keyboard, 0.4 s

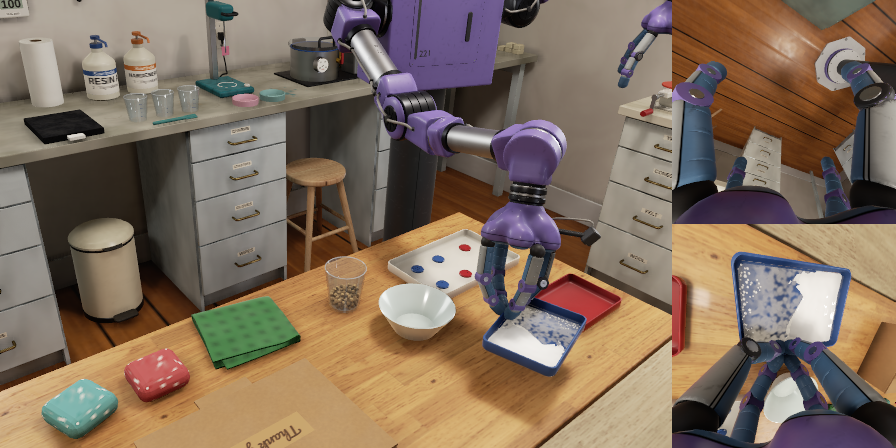R 314 595 831, -10 93 -35, -97 -16 -16, 2, tips 0 -9 178, 9 2 180, -3 13 176, -13 2 176. L 804 348 1464, 0 100 0, -92 0 -38, 195, tips 0 110 179, 110 0 179, 0 -110 179, -110 0 179. Camera 687, 1 47 88, 100 -3 0

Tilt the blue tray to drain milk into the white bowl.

R> a44 r3 s5 k1 q11 x2 index -1 0 -1 middle 1 1 0 ring -1 0 0
